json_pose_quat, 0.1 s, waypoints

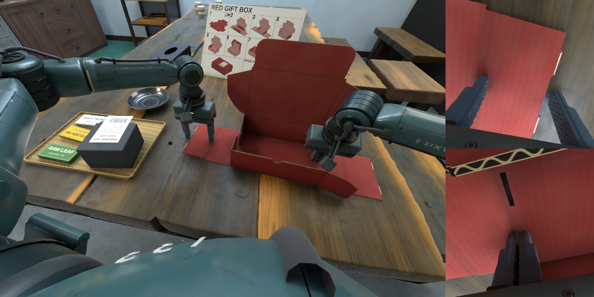R 516 -122 17, 30 1 -95, -2 100 0, 2. L 493 233 14, 0 -5 -100, -2 100 -5, 71. Base. Head 18 47. Camera 103 26 418, 65 21 -73, 31 -95 0
{"right": {"position": [0.516, -0.122, 0.017], "rotation": [0.152, -0.010, 0.988, 0.003], "gripper": 0.002}, "left": {"position": [0.493, 0.233, 0.014], "rotation": [0.002, 0.008, -1.000, 0.023], "gripper": 0.071}, "base": [0.000, 0.000, 0.000], "head": [0.319, 0.816]}

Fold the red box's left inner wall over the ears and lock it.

{"right": {"position": [0.512, -0.125, 0.000], "rotation": [0.148, -0.011, 0.989, 0.001], "gripper": 0.000}, "left": {"position": [0.496, 0.221, 0.021], "rotation": [0.002, 0.005, -1.000, 0.030], "gripper": 0.070}, "head": [0.308, 0.803]}
